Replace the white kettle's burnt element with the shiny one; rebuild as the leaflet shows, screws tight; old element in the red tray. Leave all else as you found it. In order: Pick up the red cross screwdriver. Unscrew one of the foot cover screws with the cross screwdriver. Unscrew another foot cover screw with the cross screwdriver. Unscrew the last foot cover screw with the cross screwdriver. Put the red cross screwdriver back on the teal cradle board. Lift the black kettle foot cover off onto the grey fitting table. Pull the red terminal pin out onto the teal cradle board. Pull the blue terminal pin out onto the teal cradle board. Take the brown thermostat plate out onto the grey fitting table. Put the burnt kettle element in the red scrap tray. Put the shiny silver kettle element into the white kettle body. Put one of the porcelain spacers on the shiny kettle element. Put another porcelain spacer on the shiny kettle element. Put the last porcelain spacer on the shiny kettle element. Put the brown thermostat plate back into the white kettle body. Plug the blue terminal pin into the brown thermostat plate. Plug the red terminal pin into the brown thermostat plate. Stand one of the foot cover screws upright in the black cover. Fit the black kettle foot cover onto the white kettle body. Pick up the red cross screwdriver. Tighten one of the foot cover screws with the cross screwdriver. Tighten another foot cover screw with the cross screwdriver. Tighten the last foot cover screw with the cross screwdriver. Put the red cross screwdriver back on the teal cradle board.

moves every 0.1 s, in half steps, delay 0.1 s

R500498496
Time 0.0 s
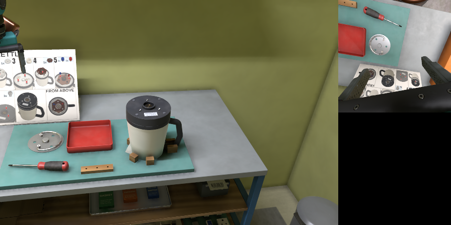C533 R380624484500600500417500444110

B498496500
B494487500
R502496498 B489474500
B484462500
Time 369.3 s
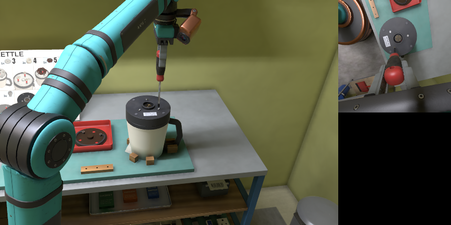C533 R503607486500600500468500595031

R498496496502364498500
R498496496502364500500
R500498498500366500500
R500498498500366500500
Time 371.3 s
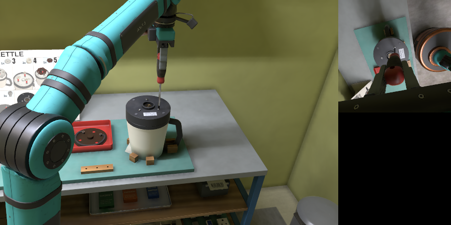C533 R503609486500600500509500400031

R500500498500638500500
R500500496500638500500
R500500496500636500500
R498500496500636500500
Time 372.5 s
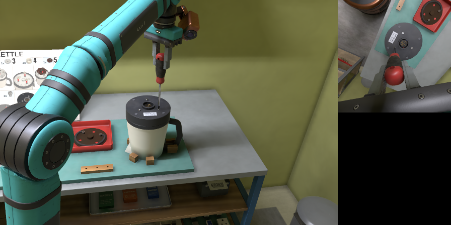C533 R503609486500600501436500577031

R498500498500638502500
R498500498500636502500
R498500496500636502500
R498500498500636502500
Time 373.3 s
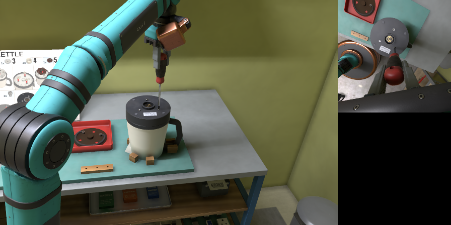C533 R503609486500600500581500559031

R500500496500574502500
R500500496
hold
R498500498500502500500
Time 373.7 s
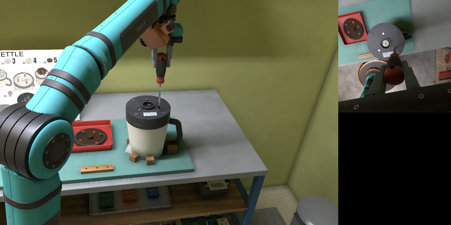C533 R503609486500600500598500521031

hold
hold
R498490496
R498482496500496500500
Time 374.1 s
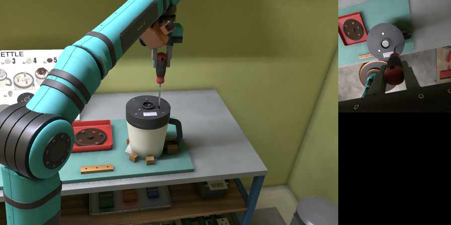C533 R503609486500600500598500520031

R500480496500460500500
R500488496500416500500
R500496496500382500500
R498498496500368500500
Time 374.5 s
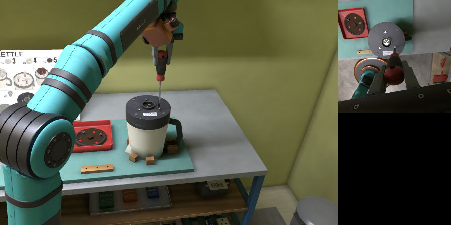C533 R503607486500600500592500540031

R498496496502366500500
R498496498502366500500
R500496498502366498500
R500496498500364498500
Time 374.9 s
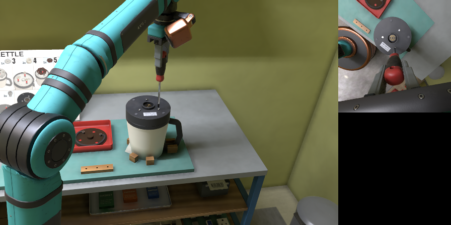C533 R503607486499600500536500593031

R500496496500364498500
R500498496500364500500
R500498496502364500500
R498496496502364500500
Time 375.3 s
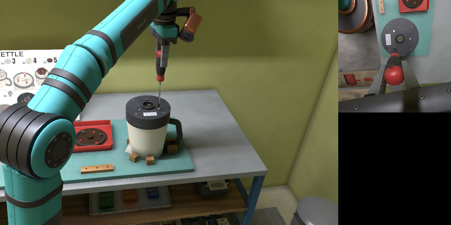C533 R503607486500600500456500590031

R498496498502364500500
R498496498500364500500
R500498498500364500500
R500498496500364500500
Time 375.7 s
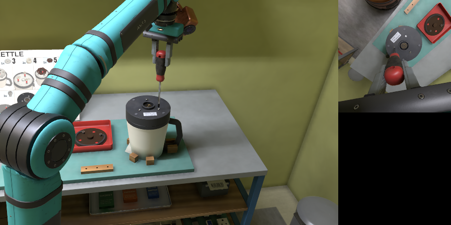C533 R503607486500600500402500520031

R500496496502366500500
R498496496502366500500
R498496498502364500500
R498496498500364500500
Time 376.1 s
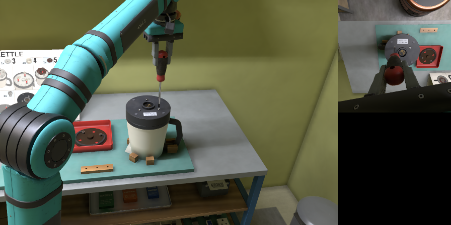C533 R503607486500600500413500451031

R500496498500364500500
R500498496500364500500
R500498496500364500500
R498498496500366500500
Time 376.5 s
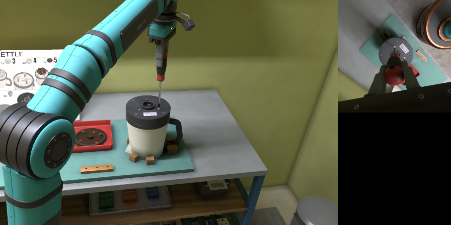C533 R503607486500600501476501403031

R498502496498398500500
R498512496498442500500
R500514498500510500500
R500508498500570500500
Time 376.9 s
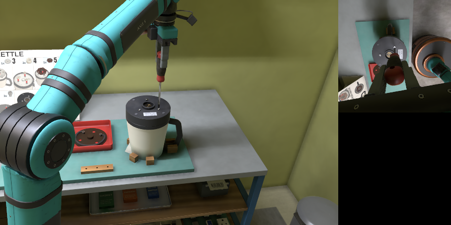C533 R503608486500600500539500408031

R500502496500612500500
R500500496500630500500
R498500496500636500500
R498500496500638500500
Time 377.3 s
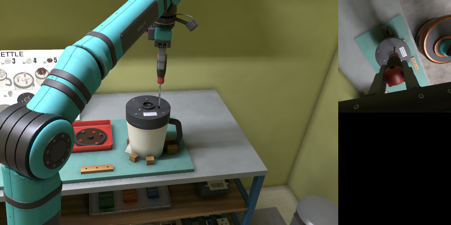C533 R503609486500600500477500403031

R498500496500638500500
R500500496500638500500
R500500496500636500500
R498500496500636500500
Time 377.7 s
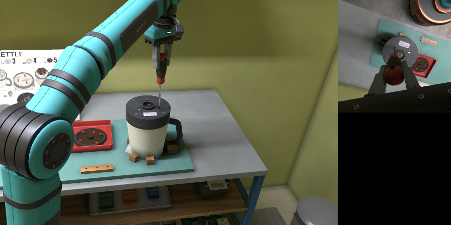C533 R503609486500600501419500441031

R498500496498636500500
R498500496498638500500
R498500496500638502500
R498500496500638502500
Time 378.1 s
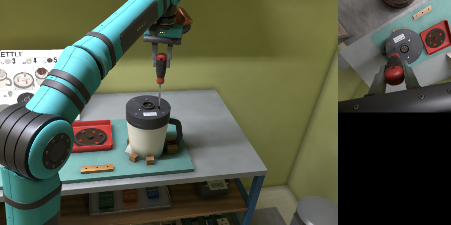C533 R503609486500600500404500528031

R498500496500638500500
R498500498498638502500
R498500498498638502500
R498500498500630502500
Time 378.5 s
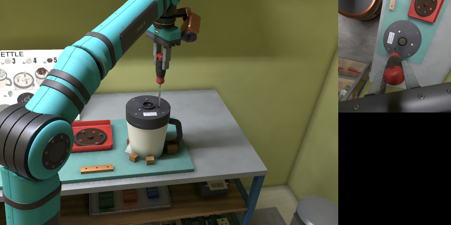C533 R503609486500600501445500584031

R498500496500590500500
R498500496500548500500
hold
hold
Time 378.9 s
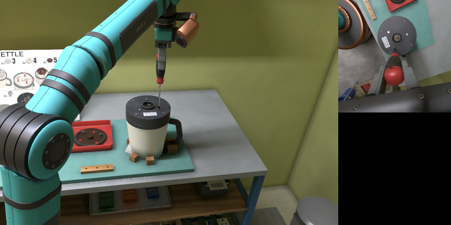C533 R503609486501600500499500600031

R500500496500506502500
hold
hold
R498500498500524500500
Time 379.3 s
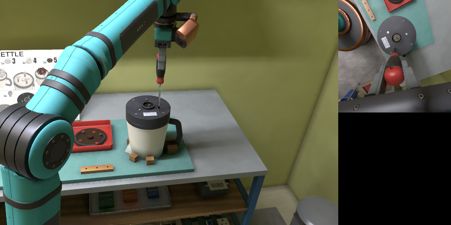C533 R504609486500600500501500600031

R498500498500554500500
R498500498500582500500
R498500496500594502500
R498500496500580502500
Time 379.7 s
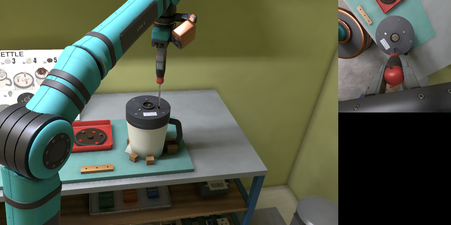C533 R503609486500600500530500595031

R498500496500550502500
hold
hold
hold
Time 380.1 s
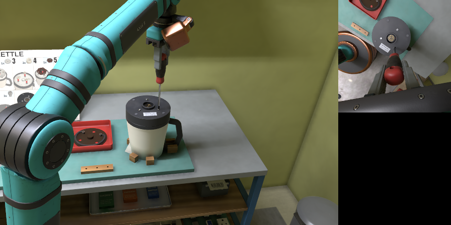C533 R503609486500600500553500585031

R500496496500504500500
R500480496500488500500
R498462498500464500500
R496452498500426500500
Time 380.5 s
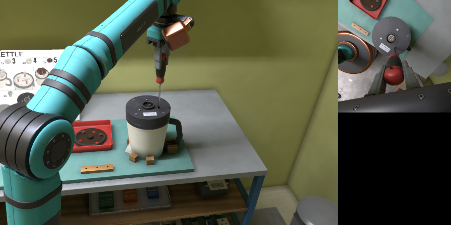C533 R503608486500600500551500586031

R494460501500394500500
R493476509500374500500
R489486513502368500500
R484494518502366500500
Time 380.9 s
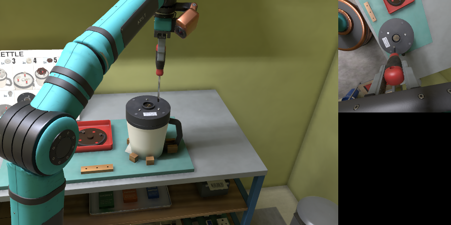C533 R502602488500600500481500598031

R480496522502366500500
R477496526500366500500
R475498529500366500500
R474498531502366500500
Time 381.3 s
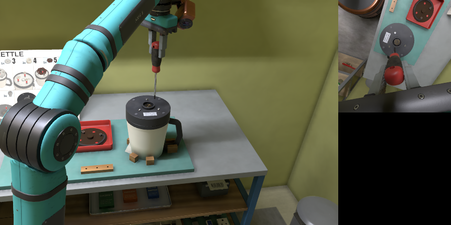C533 R499602492500600500422500562031

R475498529502366500500
R477496526502364500500
R477496524500364500500
R482496518500366502500
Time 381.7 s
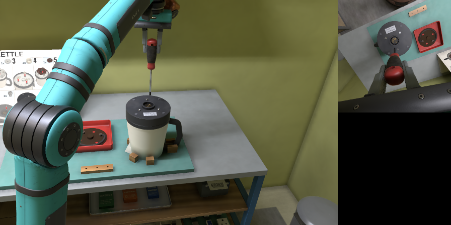C533 R495602497501600500401501486031

R486498515500366502500
R491496507500366502500
R496496502500366500500
R498496498500366500500
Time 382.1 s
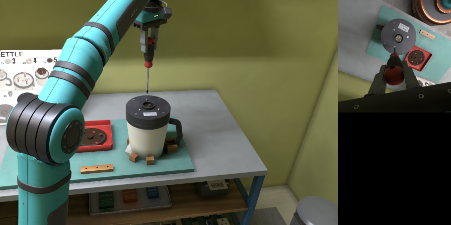C533 R493602500500600500450500413031

R498496498500374500500
R498496498500410500500
hold
hold
